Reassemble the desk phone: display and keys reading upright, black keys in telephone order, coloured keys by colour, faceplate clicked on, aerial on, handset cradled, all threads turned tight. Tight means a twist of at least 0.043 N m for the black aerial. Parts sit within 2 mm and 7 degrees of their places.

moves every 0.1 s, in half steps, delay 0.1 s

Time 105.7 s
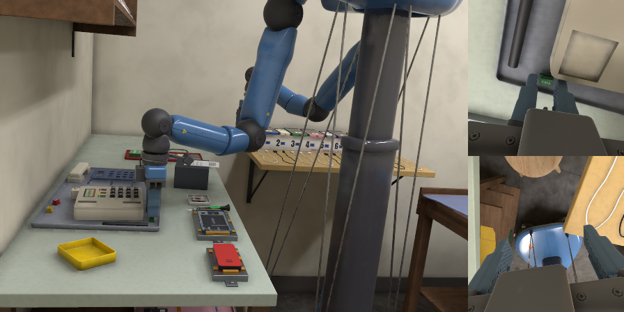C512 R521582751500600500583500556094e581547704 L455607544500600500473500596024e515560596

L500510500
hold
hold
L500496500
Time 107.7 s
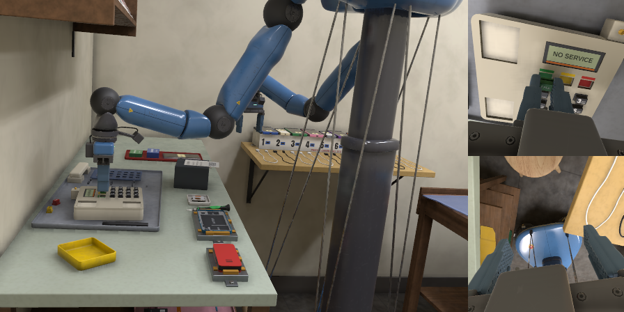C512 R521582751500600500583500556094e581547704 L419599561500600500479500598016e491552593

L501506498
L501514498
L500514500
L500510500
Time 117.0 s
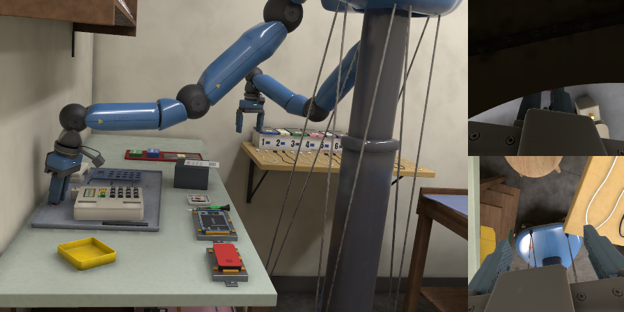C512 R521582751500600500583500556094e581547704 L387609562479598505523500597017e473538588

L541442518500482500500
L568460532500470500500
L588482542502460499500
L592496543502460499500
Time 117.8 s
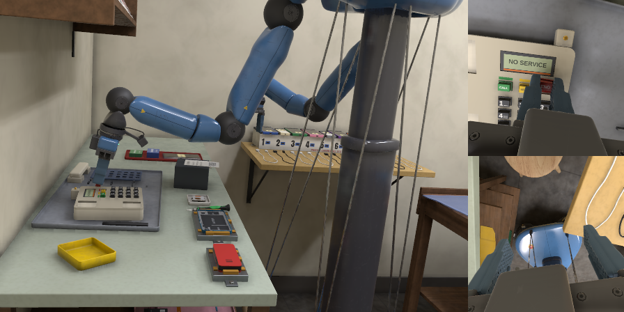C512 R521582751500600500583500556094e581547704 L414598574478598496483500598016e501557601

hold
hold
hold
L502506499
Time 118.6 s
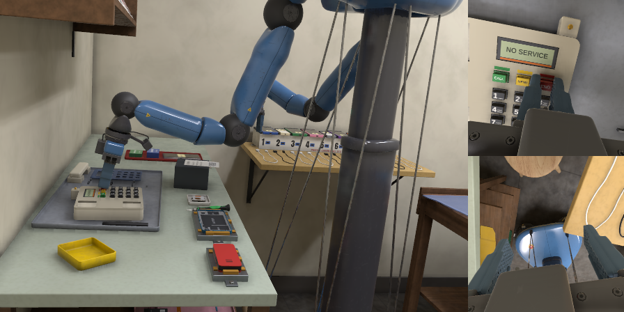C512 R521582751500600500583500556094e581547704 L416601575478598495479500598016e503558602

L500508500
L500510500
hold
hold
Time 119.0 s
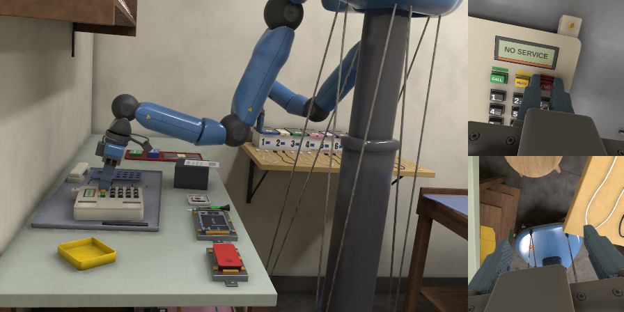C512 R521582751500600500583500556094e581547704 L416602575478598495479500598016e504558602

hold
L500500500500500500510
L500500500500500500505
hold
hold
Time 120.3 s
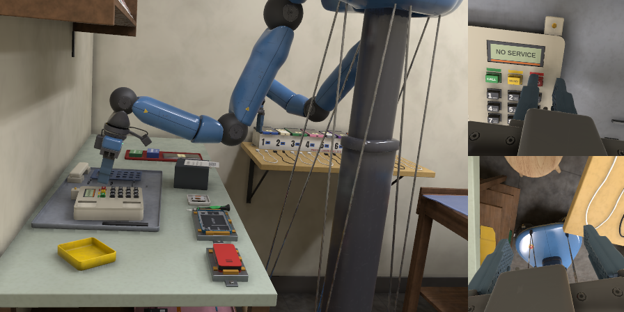C512 R521582751500600500583500556094e581547704 L414598580480598498491500600021e502557602

L461504605498576491500
L459508611496580491500
L461508614496582491500
L461506612495582490500
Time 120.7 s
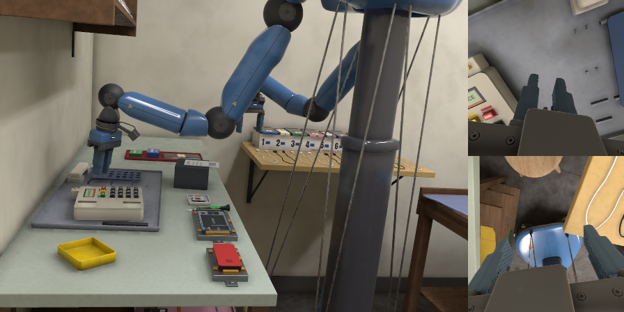C512 R521582751500600500583500556094e581547704 L407598600487599505540501592021e492554606

L460506609494582492500
L460506607493580494500
L462506601491576495500
L467514586492564498500
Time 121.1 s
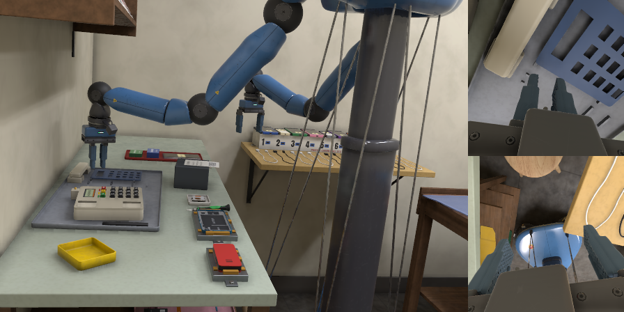C512 R521582751500600500583500556094e581547703 L397601628499600504590500543021e479546615

L475522566496548499500
L486526535498528501500
L494526513499512502500
L499516502
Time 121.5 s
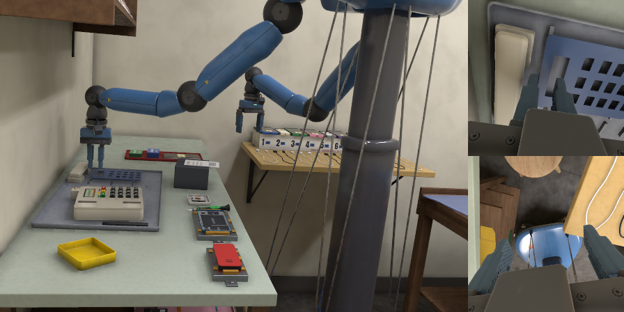C512 R521582751500600500583500556094e581547704 L392606640500600500599500513021e470538624

hold
L501500498
hold
hold
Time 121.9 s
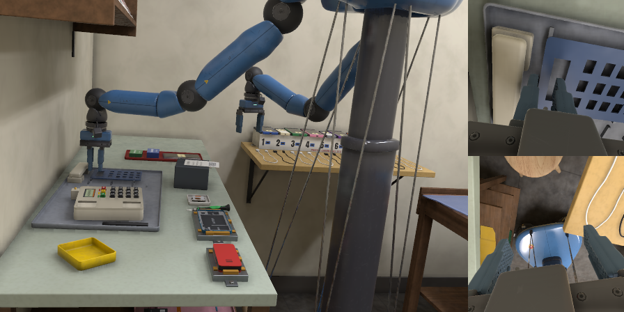C512 R521582751500600500583500556094e581547703 L392607640500600500599500512021e470537624

L500494494
L500490487500498500500
L499504489
L500520494
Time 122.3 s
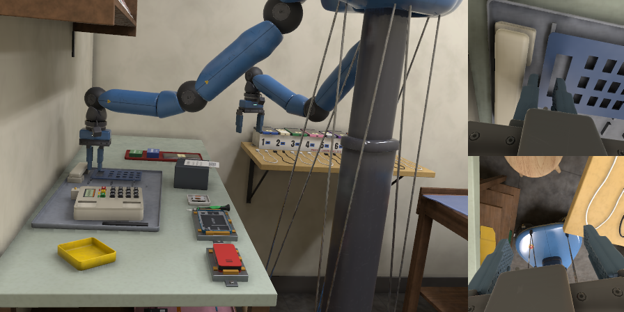C512 R521582751500600500583500556094e581547704 L392606639500600500599500513021e470538623

L501522496
L501516498
hold
L500500500
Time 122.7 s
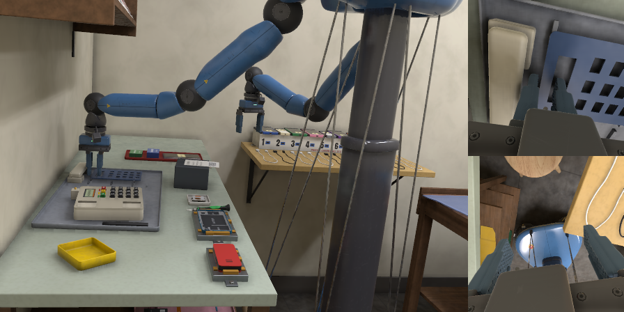C512 R521582751500600500583500556094e581547704 L392610638500600500599500513021e469537623

hold
hold
L500498500500500500492
hold
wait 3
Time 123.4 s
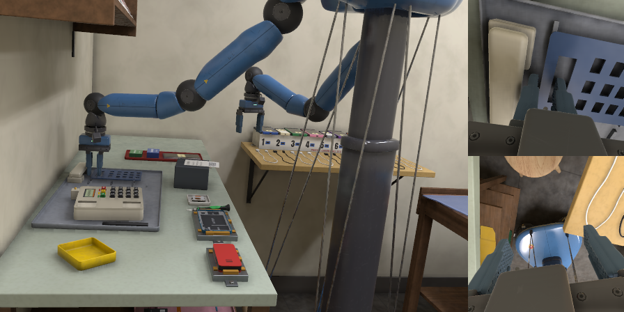C512 R521582751500600500583500556094e581547704 L392610638500600500599500513021e469537623

L500500500500500500494
hold
L500500500500500500495
hold
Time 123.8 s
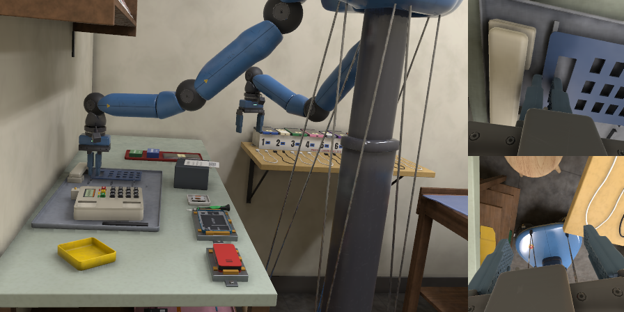C512 R521582751500600500583500556094e581547704 L392610638500600500599500513013e469537623

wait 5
L500490500
L500480500
L501464498
L503450490
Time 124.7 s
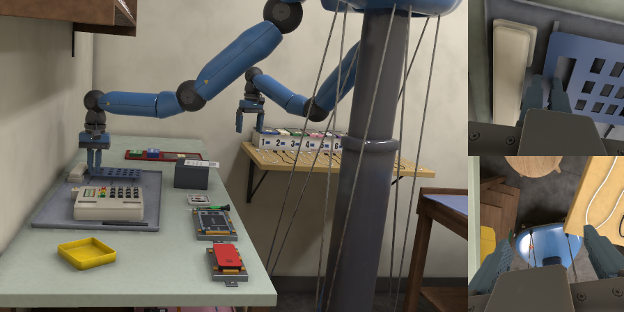C512 R521582751500600500583500556094e581547704 L392607638500600500599500513013e469537623

L508446467
L512452443500498500500
L516470423
L515490413499496498500
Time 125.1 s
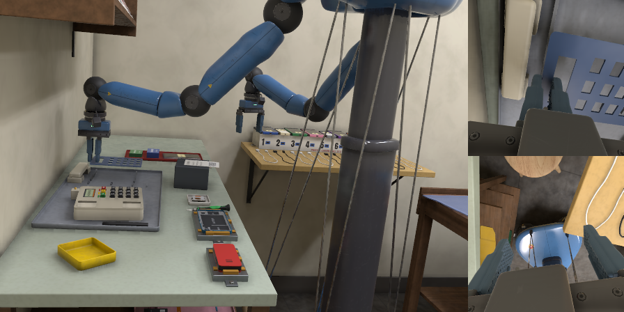C512 R521582751500600500583500556094e581547704 L393597629499600500599501514013e473541619

L516498411
L516498411500498500500
L517500411500498500500
L517500411500496500500
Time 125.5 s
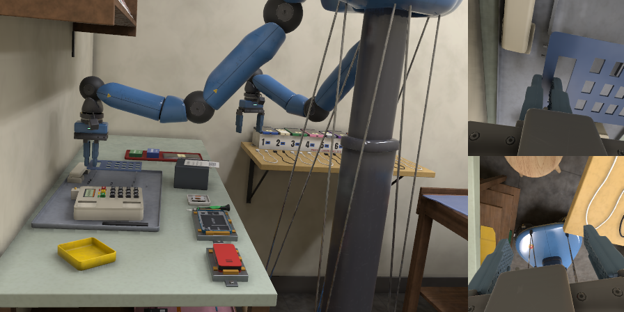C512 R521582751500600500583500556094e581547704 L396596611500600500599500516013e476544611

L517500411
L517500411498498499500
L516498411498498499500
L516498411500496500500
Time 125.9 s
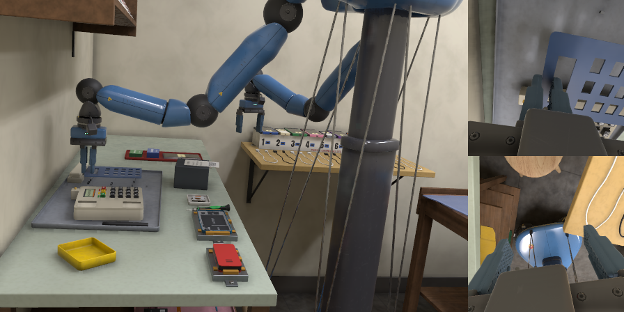C512 R521582751500600500583500556094e581547704 L401596589500600500598500518013e479546603

L515500413
L516500415500498500500
L515502427498498499500
L510506443498498499500
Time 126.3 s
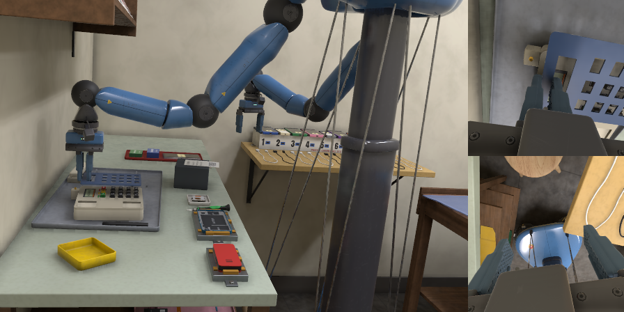C512 R521582751500600500583500556094e581547704 L404596570500600501598500520013e480545595

L506510464
L503510484
L501506496
hold
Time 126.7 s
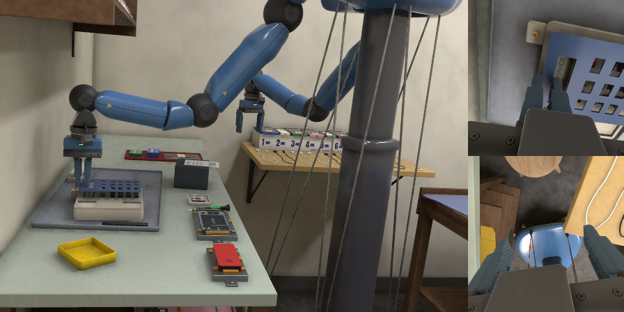C512 R521582751500600500583500556094e581547704 L405598563500600500598500521013e480544591

hold
hold
L501504498
L501510498502500501500
L501512498
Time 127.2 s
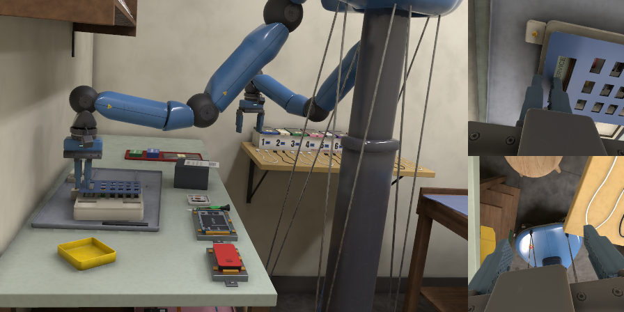C512 R521582751500600500583500556094e581547704 L405599563500600500598500521013e480544591

L500510500
L502506501
L502506501
L500506500
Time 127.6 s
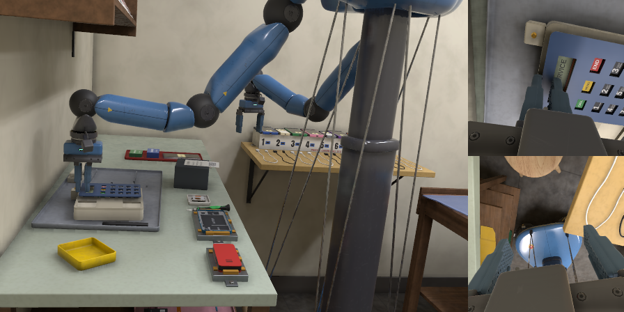C512 R521582751500600500583500556094e581547704 L405602563500600501598500521013e480544591

L500506500
L500504500
L500504500
hold
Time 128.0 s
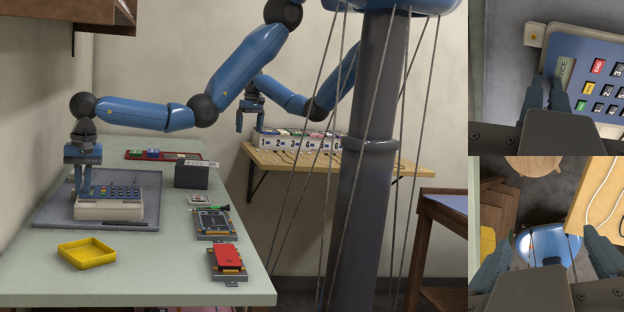C512 R521582751500600500583500556094e581547704 L405603563500600501598500521013e480544591

hold
L500500500500500500510
L500500500500500500509
hold
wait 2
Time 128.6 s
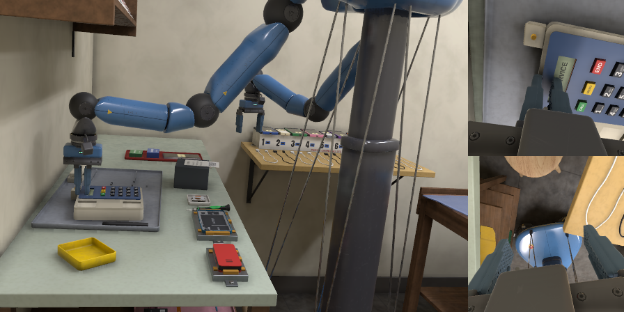C512 R521582751500600500583500556094e581547704 L405603563500600500598500521013e480544591

hold
L502498501
L504488501500494500500
L506478502500484500510
L512480503500470500500
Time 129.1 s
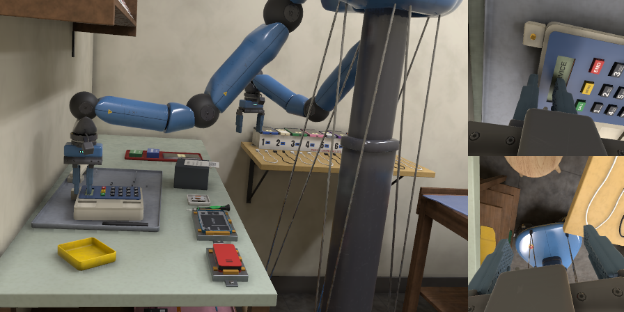C512 R521582751500600500583500556094e581547704 L405603563500600501598500522022e480544591

L519488506500456500519
L521494506500446500500
L521494506500442500511
L524496509501438498500
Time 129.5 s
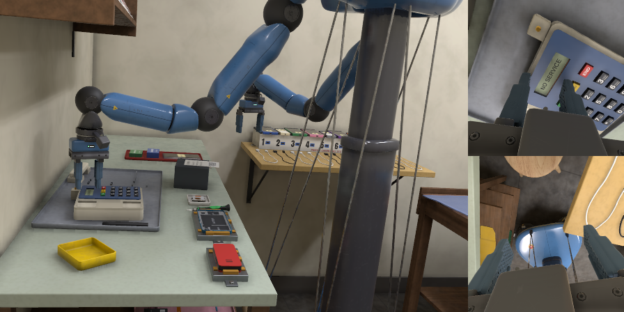C512 R521582751500600500583500556094e581547704 L409599564499600500585500552041e484547592

L526498510501434498511
L526500510500432500500
L526500510500432500510
L527500508500434500500
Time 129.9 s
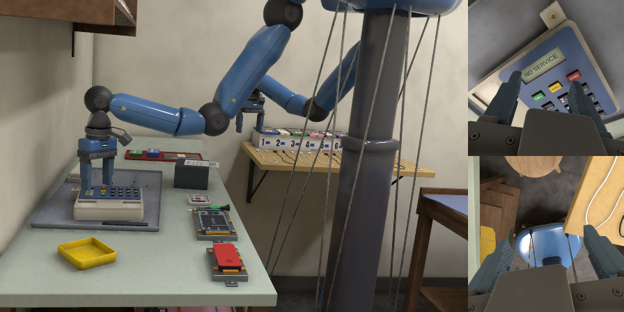C512 R521582751500600500583500556094e581547704 L414599566500600500549500587063e489550594

L525500507500438500508
L521500506501444498500
L519502508501450498505
L515502506500458500500
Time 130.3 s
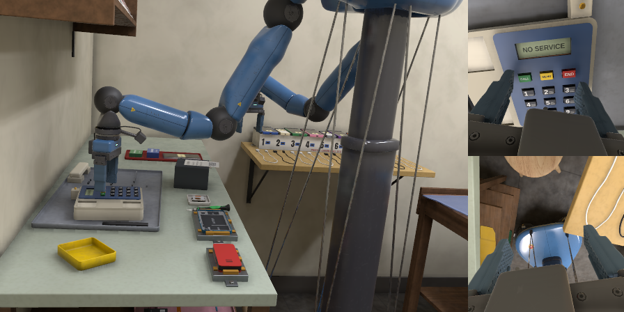C512 R521582751500600500583500556094e581547704 L420599568500600500504500600081e493553596

L513502504500468500500
L508502502500482500500
hold
hold
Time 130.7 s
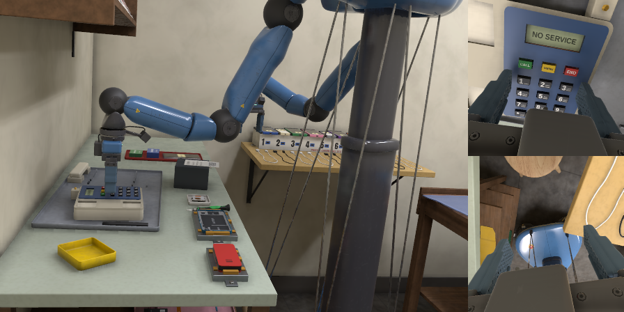C512 R521582751500600500583500556094e581547704 L423599569500600500479500598086e496554597

L500508500
L500516500
L500516500
L500512500
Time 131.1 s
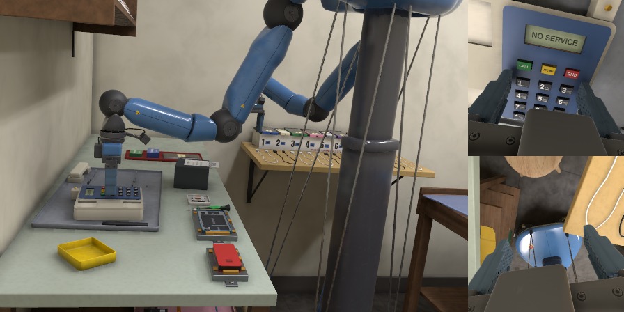C512 R521582751500600500583500556094e581547704 L423601569500600500479500598086e496555597

L502514501
L502520501
L502524501
L502528501
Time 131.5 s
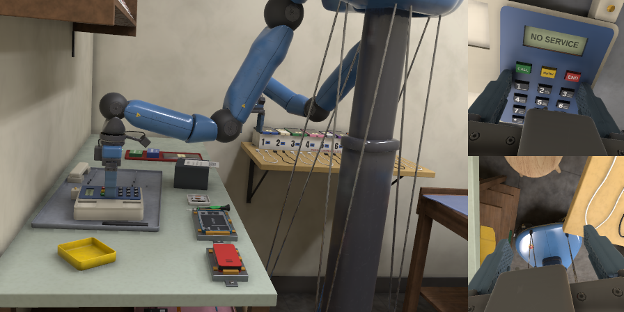C512 R521582751500600500583500556094e581547704 L422602569499600500479500598086e496554597

L500528500
L501528498
hold
hold
L502500499
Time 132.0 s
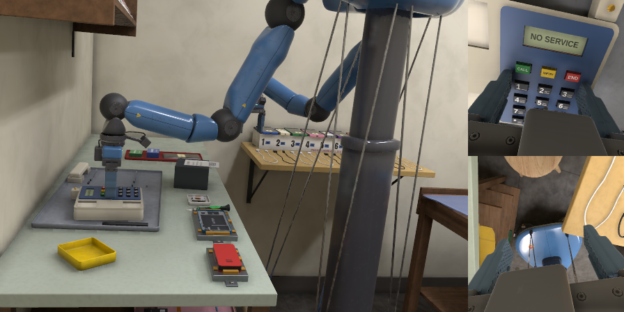C512 R522582751500600500583500556094e581547703 L422603569499600500479500598086e496554597

L504476493501500496492
L513464462502502492500
L531470430503504484500
L546484407504506478500
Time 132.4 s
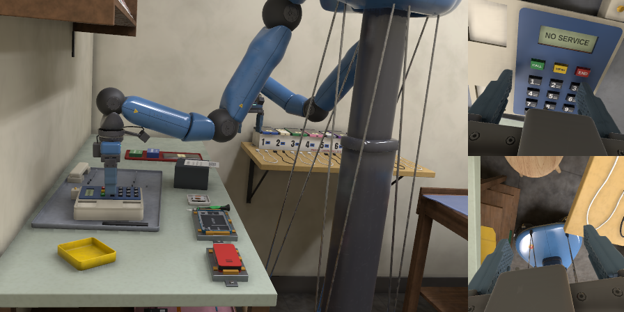C512 R520582751500600500583500556094e581547704 L424598563505600501480500598078e495554595

L550492394505508474492
L549498389503508474500
L546502393503506474492
L538518411502506478500
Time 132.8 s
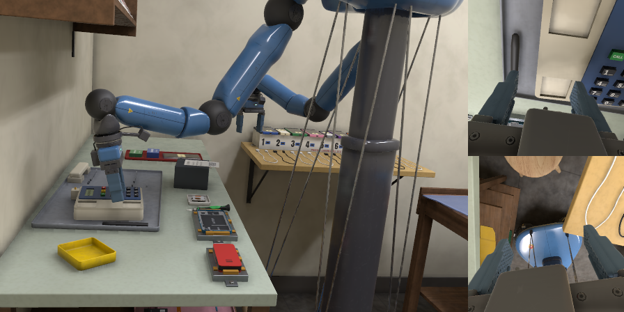C512 R521582751500600500583500556094e581547704 L436597540524597504485499599063e489547583

L530532434501504484492
L517536463498502491500
L506530487499502498492
L500516500
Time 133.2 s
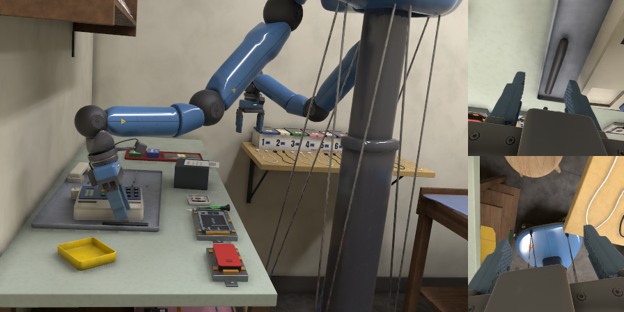C512 R521582751500600500583500556094e581547704 L441603527534594505487499599054e484540574

L499506502498500499492
hold
L500500500500500500492
hold
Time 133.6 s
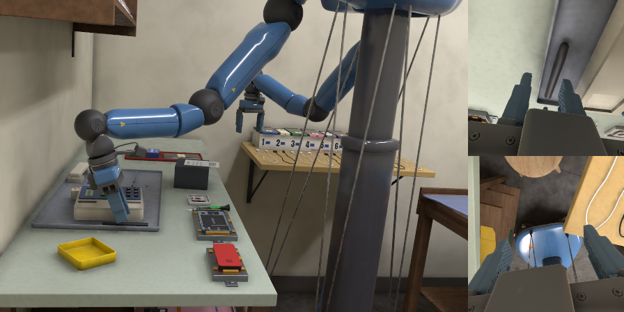C512 R521582751500600500583500556094e581547704 L441605527534594504488500599031e483539573

L500498500500500500492
hold
L500500500500500500497
hold
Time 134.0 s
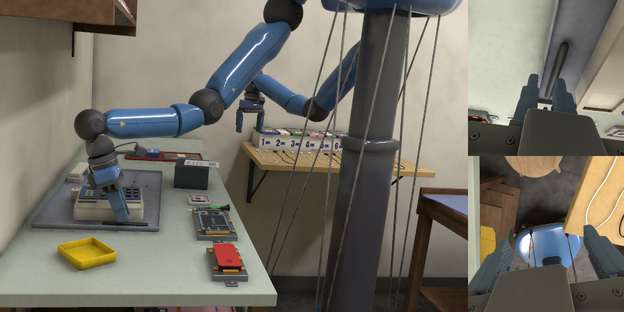C512 R521582751500600500583500556094e581547704 L441605527534594504488500599022e483539573

L503500503501500496500
L509498511503500484500
L514500517504500472500
L514504517502498471500
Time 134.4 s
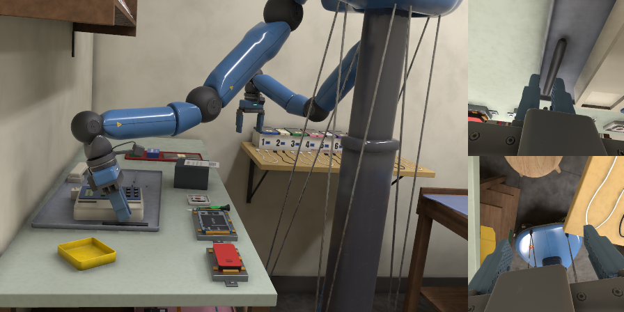C512 R521582751500600500583500556094e581547704 L442605529542591505488500599019e481538573

L511508514502498478500
L506510508501500488500
L501510504
L501510504
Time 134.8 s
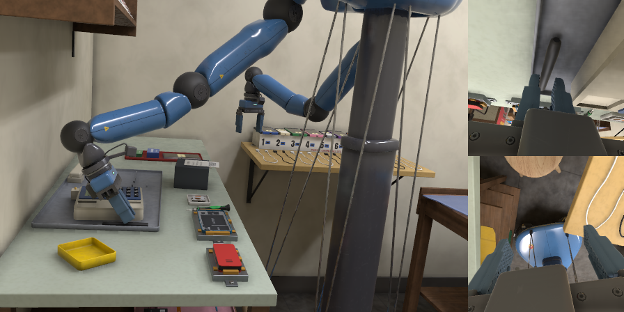C512 R521582751500600500583500556094e581547704 L444607531554584507487500599019e473529570

L499508502
L499510502
L499510502
hold
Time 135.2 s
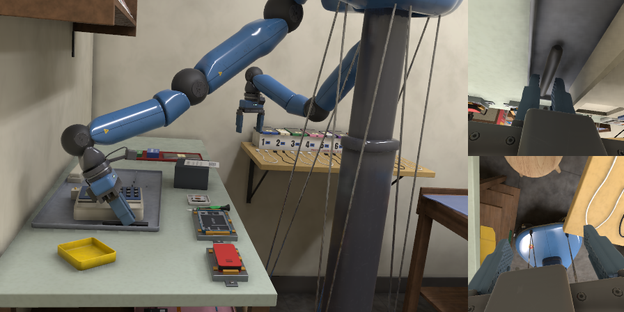C512 R521582751500600500583500556094e581547704 L444609532554584507487500599019e472527569

hold
L501500498500500500493
hold
L500498500
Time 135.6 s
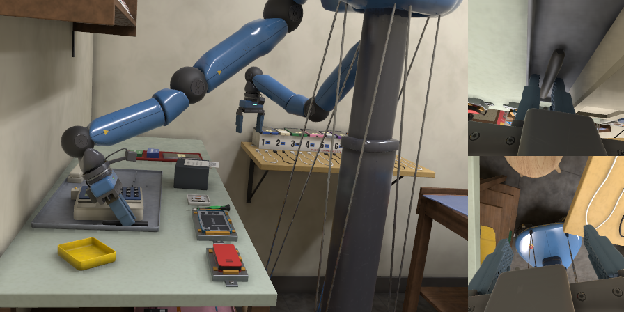C512 R521582751500600500583500556094e581547704 L444610532554584507487500599019e471526569

hold
L500500500502500501495
hold
hold
